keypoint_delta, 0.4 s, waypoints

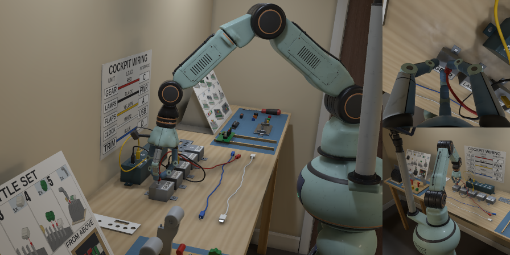R -58 562 1365, -8 99 -12, 24 14 96, 16, tips 0 -25 147, 12 2 144, -11 1 144. Base. Camera 636, 2 29 96, 100 -7 0

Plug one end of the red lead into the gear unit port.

R502508502501500512494497483t500500500i484498492m514500493 B500500500
